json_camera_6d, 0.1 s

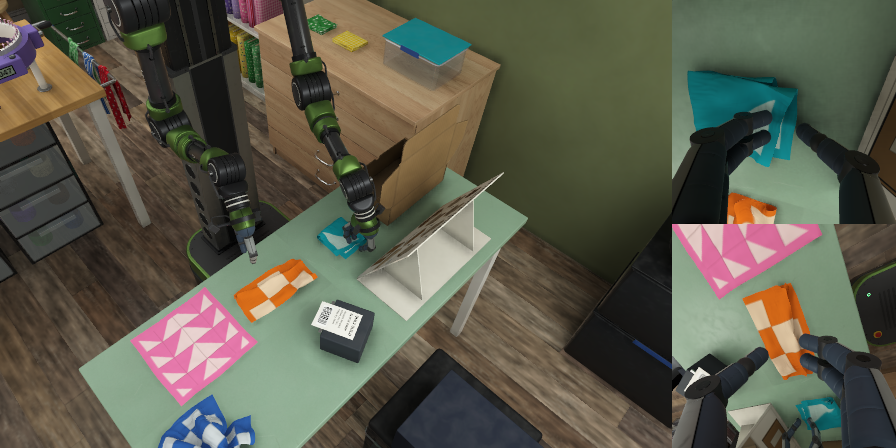R -229 76 1291, 5 75 66, -40 -59 70, 32, tips 0 -25 146, 12 24 147, -12 24 147. L 64 58 1490, -17 51 84, 68 68 -28, 25, tips 0 22 145, 12 -21 146, -12 -21 146. Base. Camera 1204, 2 -64 -77
{"right": {"position": [-0.229, 0.076, 1.291], "rotation": [-0.914, 0.302, -0.273, -0.403, -0.585, 0.703], "gripper": 0.032, "thumb": [0.000, -0.025, 0.146], "index": [0.012, 0.024, 0.147], "middle": [-0.012, 0.024, 0.147]}, "left": {"position": [0.064, 0.058, 1.490], "rotation": [0.714, -0.524, 0.463, 0.679, 0.680, -0.277], "gripper": 0.025, "thumb": [0.000, 0.022, 0.145], "index": [0.012, -0.021, 0.146], "middle": [-0.012, -0.021, 0.146]}, "base": [0.000, 0.000, 0.000]}

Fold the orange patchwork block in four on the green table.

{"right": {"position": [-0.229, 0.076, 1.291], "rotation": [-0.914, 0.302, -0.273, -0.403, -0.585, 0.703], "gripper": 0.032, "thumb": [0.000, -0.025, 0.146], "index": [0.012, 0.023, 0.147], "middle": [-0.012, 0.023, 0.147]}, "left": {"position": [0.074, 0.066, 1.483], "rotation": [0.715, -0.527, 0.460, 0.694, 0.615, -0.374], "gripper": 0.027, "thumb": [0.000, 0.023, 0.145], "index": [0.012, -0.022, 0.146], "middle": [-0.012, -0.022, 0.146]}, "base": [0.000, 0.000, 0.000]}
